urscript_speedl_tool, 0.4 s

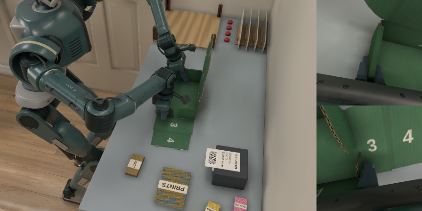R 24 968 863, 0 100 2, -20 1 -98, 0. L 127 973 1100, 44 90 -7, -18 1 -98, 9. Base. Camera 995, 0 72 69, 100 0 0

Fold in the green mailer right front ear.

speedl(in_tool([-0.028, -0.147, 0.003, 0.38, 0.01, 0.02]), a=5) # right
rq_move(255) # right
speedl(in_tool([0.000, 0.000, 0.000, 0.00, 0.00, 0.00]), a=5) # left
rq_move(255) # left
set_base([0.000, 0.000, 0.000])
